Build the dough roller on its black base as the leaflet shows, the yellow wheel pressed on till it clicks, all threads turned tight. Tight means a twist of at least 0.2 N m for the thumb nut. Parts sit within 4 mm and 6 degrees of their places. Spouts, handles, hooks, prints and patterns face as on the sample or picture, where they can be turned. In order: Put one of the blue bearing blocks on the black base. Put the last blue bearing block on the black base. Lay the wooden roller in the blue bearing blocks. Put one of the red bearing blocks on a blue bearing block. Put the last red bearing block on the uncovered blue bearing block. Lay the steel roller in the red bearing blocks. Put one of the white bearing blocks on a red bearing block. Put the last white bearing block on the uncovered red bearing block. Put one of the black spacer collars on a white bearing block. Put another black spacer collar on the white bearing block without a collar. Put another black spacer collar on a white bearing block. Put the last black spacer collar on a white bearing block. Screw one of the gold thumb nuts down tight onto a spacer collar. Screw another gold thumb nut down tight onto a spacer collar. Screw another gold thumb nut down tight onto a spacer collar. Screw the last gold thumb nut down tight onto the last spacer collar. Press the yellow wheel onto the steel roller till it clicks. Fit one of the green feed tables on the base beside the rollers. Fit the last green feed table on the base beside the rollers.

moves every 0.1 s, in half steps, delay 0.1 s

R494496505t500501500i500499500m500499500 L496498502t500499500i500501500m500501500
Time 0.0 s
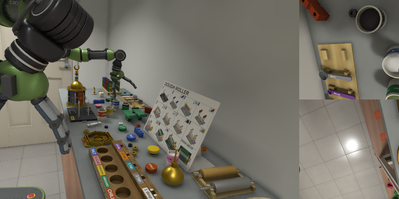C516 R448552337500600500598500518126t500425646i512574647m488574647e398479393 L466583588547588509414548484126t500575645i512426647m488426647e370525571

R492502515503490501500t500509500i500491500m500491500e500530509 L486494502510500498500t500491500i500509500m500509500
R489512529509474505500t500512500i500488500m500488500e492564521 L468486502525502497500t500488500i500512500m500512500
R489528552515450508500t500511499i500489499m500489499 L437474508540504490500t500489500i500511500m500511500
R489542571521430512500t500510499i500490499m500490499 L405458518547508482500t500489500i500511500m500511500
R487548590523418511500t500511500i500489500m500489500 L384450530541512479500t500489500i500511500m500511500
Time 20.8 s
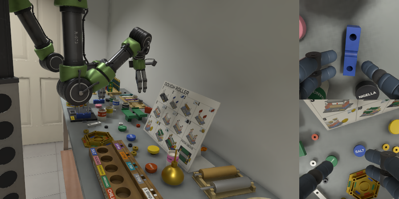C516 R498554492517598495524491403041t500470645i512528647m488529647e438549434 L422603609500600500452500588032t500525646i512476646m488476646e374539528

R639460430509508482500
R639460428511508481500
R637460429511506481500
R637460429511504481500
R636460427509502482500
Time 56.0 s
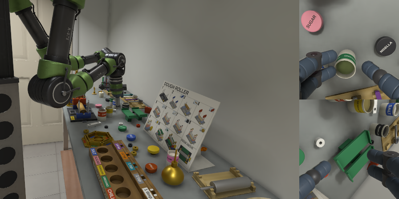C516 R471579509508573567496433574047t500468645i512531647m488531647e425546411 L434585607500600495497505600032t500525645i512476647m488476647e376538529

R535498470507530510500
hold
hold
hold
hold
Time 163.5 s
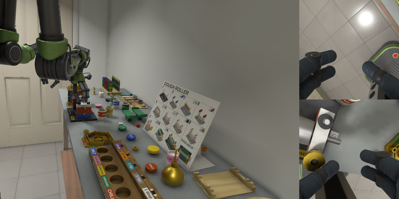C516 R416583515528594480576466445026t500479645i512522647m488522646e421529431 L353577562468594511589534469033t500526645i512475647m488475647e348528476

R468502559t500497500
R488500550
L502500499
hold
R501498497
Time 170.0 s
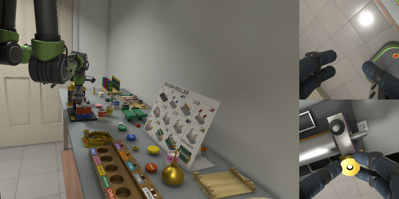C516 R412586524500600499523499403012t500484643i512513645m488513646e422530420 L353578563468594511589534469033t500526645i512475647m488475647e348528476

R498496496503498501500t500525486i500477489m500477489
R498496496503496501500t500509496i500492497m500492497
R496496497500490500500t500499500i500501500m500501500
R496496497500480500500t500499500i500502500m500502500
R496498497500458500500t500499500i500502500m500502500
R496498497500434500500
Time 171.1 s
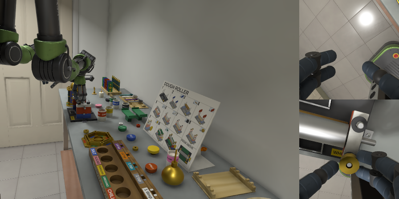C516 R412586523500600499576499435022t500477645i512518647m488514647e422529426 L353578563468594511589534469033t500526645i512475647m488475647e348528476

R498498501501482502500t500515495i500487495m500489495
R500498500500518500500t500529486i500475489m500478489
R500498500500544500500t500536478i500468483m500470483
R500496500502570499500t500530482i500471485m500473485
R500496500502588499500m500472485
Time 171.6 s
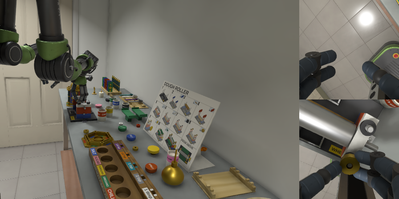C516 R412587523500600499583500444013t500484643i512515646m488511646e423529427 L353578563468594511589534469033t500526645i512475647m488475647e348528476

R500496500502596499500t500531482i500470485m500471484
R500496500502592499500
R502496499503574501500
R502496499503552501500t500524487i500477489m500478488
Rt500509497i500492497m500492497
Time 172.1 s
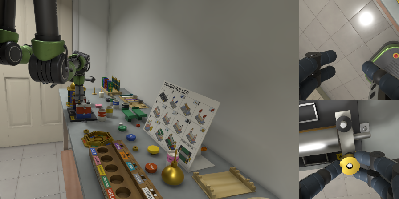C516 R412587523500600499535499406012t500484643i512515646m488511646e422530421 L353578563468594511589534469033t500526645i512475647m488475647e348528476

R499496498502510499500t500499500i500501500m500501500
R499496498500494500500t500498500i500502500m500501500
R499498498500482500500t500498500i500502500
R499498498500458500500m500500499
R498500496500434500500
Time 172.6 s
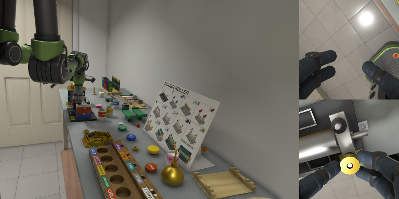C516 R412586523500600500528500404019t500481643i512518647m488515647e422530420 L353578563468594511589534469033t500526645i512475647m488475647e348528476

R499500498500414500500m500499499
R499498498501404502500t500495502i500496500m500501501
R499498498501406502500i500495500m500502501
R499498498501418502500i500495500
R500498500501448502500t500506498i500494497m500494498
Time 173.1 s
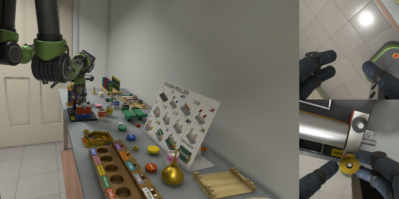C516 R412586523501600500576499435023t500477645i512517647m488516647e422529425 L353578563468594511589534469033t500526645i512475647m488475647e348528476

R497498499500480500500t500523491i500482492m500482493
R497498499500516500500t500534481i500472485m500473486
R497498499500544500500t500532481i500471485m500471485
R499496498500572500500t500532482i500470485m500470484
R498496496500590500500t500531482i500471485
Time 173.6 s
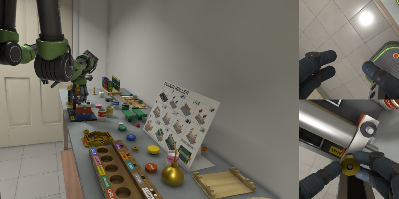C516 R412587523500600500583500444013t500484642i512514645m488513646e423529427 L353578563468594511589534469033t500526645i512475647m488475647e348528476

R499496498503596501500
R499496498503594501500
R498496496503576501500
R497496499503554501500
R496496497503532501500
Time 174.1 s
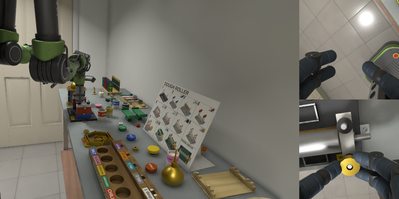C516 R412586523501600499536499407013t500483642i512513646m488513646e422530421 L353578563468594511589534469033t500526645i512475647m488475647e348528476

hold
hold
Rm500469483
hold
Rm500468482
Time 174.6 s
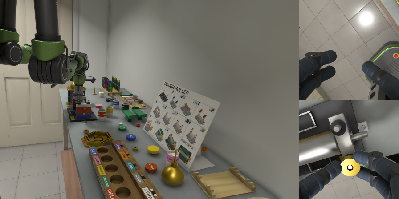C516 R412586524501600500524500403014t500483643i512512646m488515646e422530420 L353578563468594511589534469033t500526645i512475647m488475647e348528476

Rt500517493i500486494m500482493
Rt500499500i500501500m500499500
Rt500499500i500502500m500501500
R496498497t500498500i500502500m500502500
Rt500498499i500501499m500502499
hold
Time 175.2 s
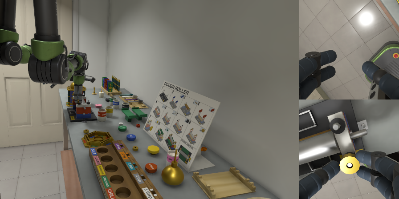C516 R412586523500600500523500403020t500480643i512517647m488517647e422530420 L353578563468594511589534469033t500526645i512475647m488475647e348528476

Rt500499500
Rt500502500m500501500
Rt500504500 L512502488497504499500
R498498496i500498500 L530508470492512502500
R502482495t500497501i500506500m500507500 L557514447484524503500
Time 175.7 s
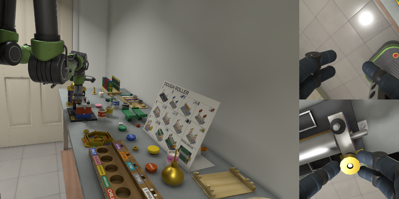C516 R412586524500600500522500403020t500481643i512518646m488518646e422530420 L354578562468594511589533468033t500526645i512475647m488475647e348528476

R507458492501500502500t500494502i500508500 L583522423478536504500
R532450474t500493502 L601526406475544503500
R570462447502500504500t500496502i500503501 L607530394472550502500
R603486423500502504500 L607528390475554499500
R618508409497502504500 L604526382479556492500
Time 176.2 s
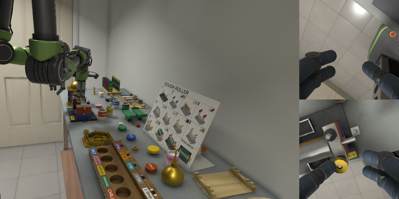C516 R419579518499600501522501403034t500474645i512525646m488525646e422530416 L373583545467594505574529439033t500526645i512475647m488475647e340527475

R623522404496504502500 L599524378484558485500
R622530403496506500500 L593524374486558480500
R621532401495508498500 L590522371489558476500
R619532402495508498500 L588522372490560474500
R619534402496508497500 L592524377489562472500
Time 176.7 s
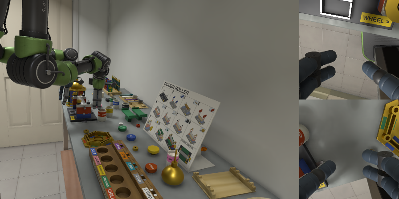C516 R445584498497600498518499402034t500474646i512525647m488525646e418529402 L393588519479598507544516412033t500526645i512475647m488475647e328526480

R620534403496508497500 L600528384488564470500
R622536403496508497500 L610532395486564471500
R622534403498510496500 L618534404487566473500
R621536401498510496500 L623540413486566476500
R621536401500510496500 L623544418487568477500
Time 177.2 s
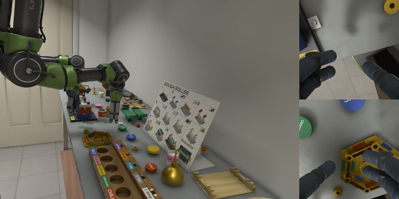C516 R470591477497600498512498401034t500474646i512525647m488525646e411529402 L416595496501600504500504400033t500526645i512475647m488475647e330528492

R616540399500508496500 L604548431490560478500
R611546397502508495500 L574550450492548484500
R590550409503508496500 L542542471495530489500
R561552433503508496500 L518526487
R535544461 L505510496498506496500
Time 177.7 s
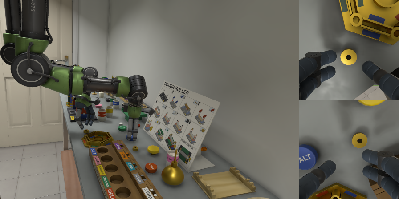C516 R493601456499600500506500400034t500474646i512525647m488525646e413530410 L433605484512599496465500406033t500526645i512475647m488475647e348530497

R514528482
hold
hold
hold
hold
hold
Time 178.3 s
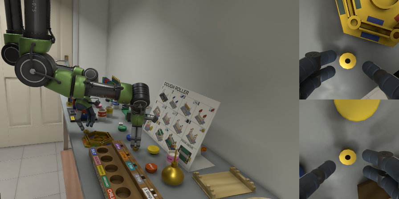C516 R496606453500600500504500400034t500474646i512525647m488525646e416530412 L434606484513599495464500407033t500526645i512475647m488475647e349530497

hold
R499498503 L499500503
hold
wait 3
L497508499
L496516497
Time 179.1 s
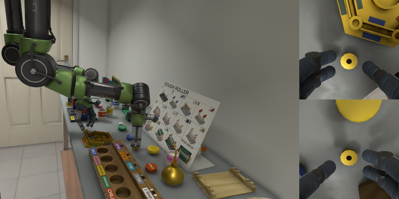C516 R496606453500600500504500400034t500474646i512525647m488525646e416530412 L434606485513599495464500407033t500526645i512475647m488475647e349530497

L496522497
L497524499
L497520499t500496499i500503499m500503499
L497514499t500498500i500501500m500502500
L497508499t500496499i500503499m500504499
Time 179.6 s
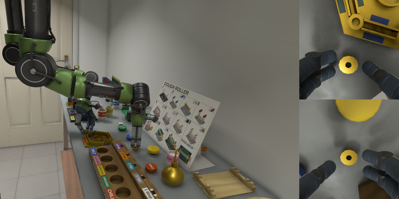C516 R496606453500600500504500400034t500474646i512525647m488525646e416530412 L434610484513599495464500407032t500525645i512476646m488476646e350530497

Lt500501500i500499500m500499500
Li500500501m500499500
Lt500498501i500503501m500503501
hold
Lt500496501i500505500
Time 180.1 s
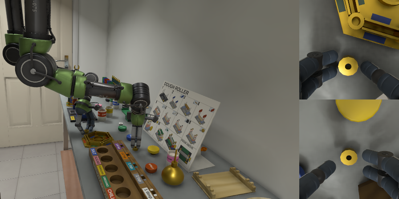C516 R496606453500600500504500400034t500474646i512525647m488525646e416530412 L434611484513599495464500407027t500523645i512478647m488478647e351530497

Lt500495500i500506500m500505500
Lt500494500i500506500m500506500
Lt500494500i500506500
Lt500498499i500502499m500501499
Lt500494497i500505498m500504498
Lt500489495i500508496m500508497
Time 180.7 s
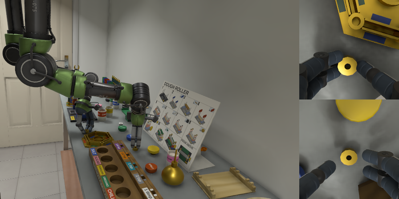C516 R496606453500600500504500400034t500474646i512525647m488525646e416530412 L434611484513599495464500407017t500518646i512484647m488482647e350530497

Lt500487495i500511496m500511497
hold
hold
L498478501
L497456504500494500500
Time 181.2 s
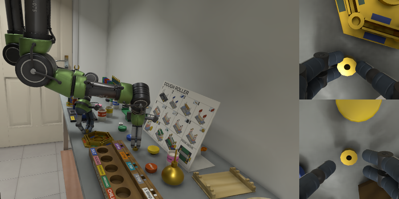C516 R496606453500600500504500400034t500474646i512525647m488525646e416530412 L434611484513599495464500407015t500516645i512485646m488483647e350530497

L492434521501472502500
L486424544500448504500
L479418572500428504500
L473416592500416504500
L467418604503410505500
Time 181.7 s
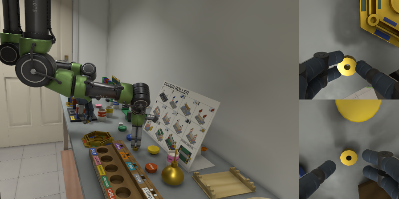C516 R496606453500600500504500400034t500474646i512525647m488525646e416530412 L432599491512599498487500401015t500516645i512485646m488483647e343530496

L464420610503408505500
L463424615504408503500
L461428618504408503500
L458440622505408502500
L451456625505408502500
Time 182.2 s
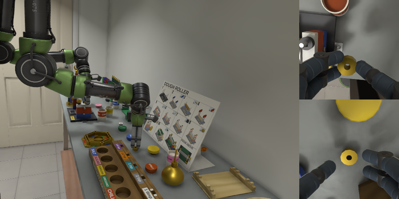C516 R496606453500600500504500400034t500474646i512525647m488525646e416530412 L425582515508600505551501414015t500516645i512485646m488483647e334529490

L448474629507410501500
L443486633507410501500
L442496636506410499500
L442500636508408498500
L445508628507410497500
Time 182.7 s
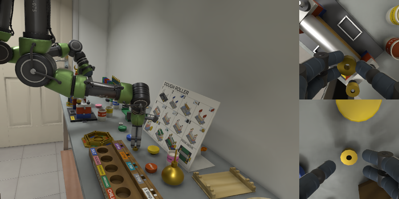C516 R496606453500600500504500400034t500474646i512525647m488525646e416530412 L415576542501599511593503464015t500516645i512485646m488483647e335528484

L450514614507416497500
L460524585505432496500
L475528554503452496500
L486522527504474498500
L494512510
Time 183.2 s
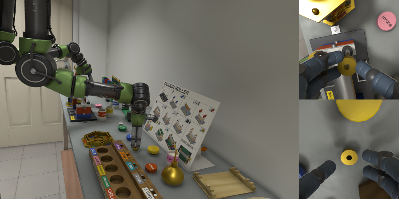C516 R496606454500600500504500400034t500474646i512525647m488525646e416530412 L406580564497599513598500520015t500516645i512485646m488483647e340529484

hold
hold
hold
L504500498494500501500
L505502497489500501500
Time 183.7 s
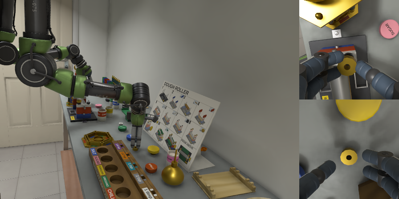C516 R496606453500600500504500400034t500474646i512525647m488525646e416530412 L405581566497599514597500524015t500516645i512485646m488483647e340529483

L504504498t500489496m500511496
L502506499
L499510498498500501500
L496514497
L497514499
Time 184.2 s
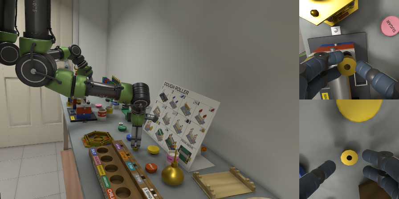C516 R496606454500600500504500400034t500474646i512525647m488525646e416530412 L406582565496600509597502524015t500516645i512485646m488484647e341529486

L497514499500502500500
L497514499500510500500
L497512499500524500500
L496512497498552501500
L495510498498580501500
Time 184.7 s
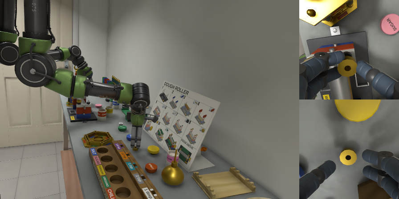C516 R496606453500600500504500400034t500474646i512525647m488525646e416530412 L407584565496599509598502519014t500516645i512486646m488484646e342529486

L496510497498602501500i500508498
L499504498499610498500
L498500496499596498500
L498500496499572498500i500510496m500509496
L499500498499542498500
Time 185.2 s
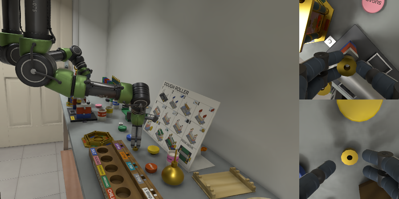C516 R496606454500600500504500400034t500474646i512525647m488525646e416530412 L406585565502600510589503455014t500516645i512485647m488484646e347530492

hold
hold
L499500498500502500500
hold
hold
R500508500 L500496500500500518500t500495498i500505498m500505499
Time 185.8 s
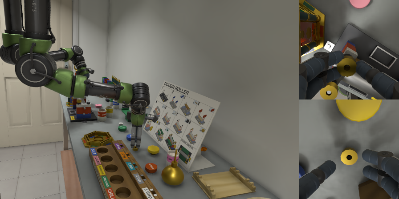C516 R496606454500600500504500400034t500474646i512525647m488525646e416530412 L406585565504600509579502439014t500516645i512485647m488484646e348530495

R501518502501498502500 L496492497500494533500t500501500i500501500m500501500
R501524502 L480490485507476543500t500501500i500499500m500499500
R500526500t500502500i500498500m500498501 L458488476513456542500t500502500i500497500m500497500
R498520496t500504499i500497499m500498500 L440490482515440537500t500502500i500496500m500495500
R496514495t500504500i500496500 L435488504513434527500t500502499i500494499m500495500
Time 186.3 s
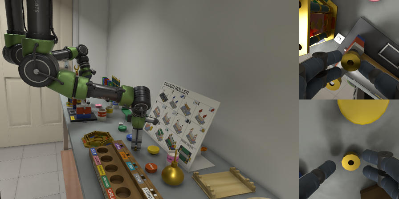C516 R496609454499600500505500400033t500474646i512525647m488525646e418530412 L404584563482598510583520448021t500521646i512483647m488483646e349530496

Rt500505500i500495500m500495500 L455492532508432516500t500501499m500497500
R498504501t500505500i500495500 L485496552502432510500t500502500i500497500
Rt500505500i500495500m500496500 L523502549502432504500i500499500
Rt500505500i500495500m500495500 L551506533501432502500t500503501m500499501
Rt500499500i500499500m500495500 L564506499500432500500t500505501
